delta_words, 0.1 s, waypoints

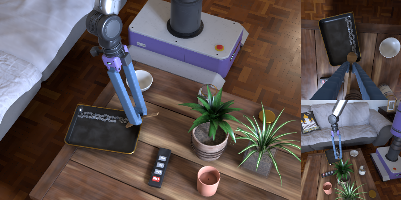R -68 1326 998, 22 97 -11, 48 -1 88, 11. Camera 1427, -1 78 63, 100 2 0

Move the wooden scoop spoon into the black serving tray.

R left 19 down 3 away 9 tipleft 1 close 11
